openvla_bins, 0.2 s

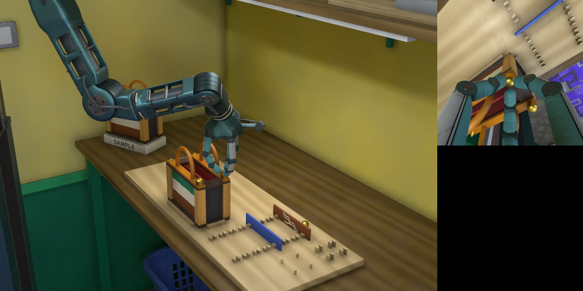R 13 59 1492, 0 92 39, -58 31 -75, 14, tips 0 -16 153, 13 8 153, -13 7 153. Base. Camera 813, -1 -92 -39

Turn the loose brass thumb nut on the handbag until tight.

128 129 129 128 46 93 22 128 128 128 128 128 128 128 128 128 128 128 128
